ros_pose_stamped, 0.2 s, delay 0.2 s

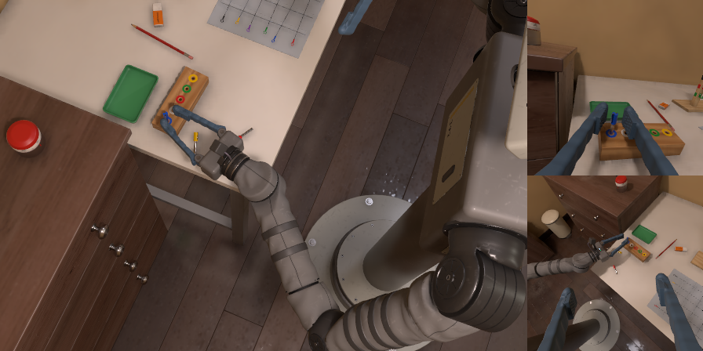R 374 -199 1208, 44 41 -80, 65 -76 -3, 124. L 639 -29 882, 91 -41 -9, -41 -91 0, 24. Camera 349 472 2210, 5 -31 -95, -97 -25 3
right_pose: {position: {x: 0.3740, y: -0.1990, z: 1.2077}, orientation: {x: -0.890, y: -0.324, z: -0.294, w: 0.125}}
right_gripper: {position: 0.1240}
left_pose: {position: {x: 0.6389, y: -0.0290, z: 0.8815}, orientation: {x: 0.721, y: -0.155, z: 0.660, w: 0.142}}
left_gripper: {position: 0.0239}

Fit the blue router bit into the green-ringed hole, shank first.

right_pose: {position: {x: 0.3739, y: -0.1990, z: 1.2077}, orientation: {x: -0.890, y: -0.324, z: -0.294, w: 0.125}}
left_pose: {position: {x: 0.6547, y: -0.0363, z: 0.8670}, orientation: {x: 0.721, y: -0.155, z: 0.660, w: 0.143}}
